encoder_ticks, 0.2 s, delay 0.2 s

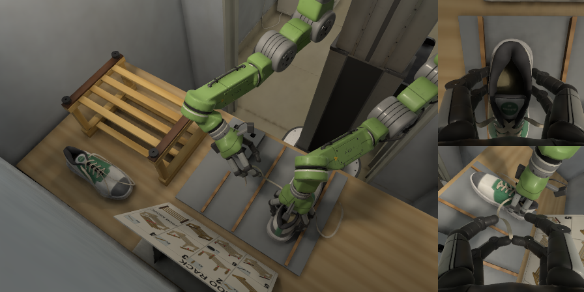R joints 12 -11 86 25 96 -135 14, 517 -114 184, -1 71 -71, 81 42 41, 42, tips 18 -27 140, 18 31 147, -18 7 132, -18 -7 132. L joints -22 -6 59 51 32 -113 149, 543 36 62, 20 1 -98, 1 -100 -1, 63, tips 18 39 146, 18 -40 146, -18 -47 147, -18 41 147. Torso joints 749. Base. Camera 878 60 1024, -38 -31 -87, -57 82 -4
2185,1924,3030,2334,3144,512,2207,42,18,-27,140,18,31,147,-18,7,132,-18,-7,132,1800,1975,2718,2626,2413,762,3740,63,18,39,146,18,-40,146,-18,-47,147,-18,41,147,749,0,0,2048

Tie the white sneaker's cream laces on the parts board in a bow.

2184,1925,3029,2333,3143,512,2207,42,18,-27,140,18,30,146,-18,5,130,-18,-5,130,1802,1980,2716,2619,2417,759,3740,65,18,40,146,18,-41,146,-18,-48,147,-18,43,147,749,0,0,2048
